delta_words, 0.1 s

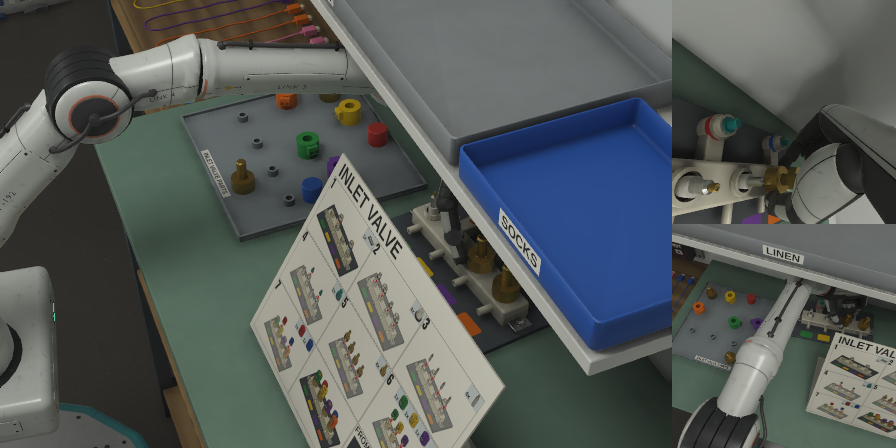R 180 1067 1099, -5 86 -51, 99 -2 -12, 21, tips 21 37 177, 21 94 178, 9 64 89, -14 60 80, -31 59 73. Base. Camera 1130, -2 68 74, 100 3 0

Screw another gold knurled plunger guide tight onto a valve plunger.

R left 1 up 1 tipnear 3 ccw 18 open 5t500497500i500504500m500497506r500499505l500499502 B500500500
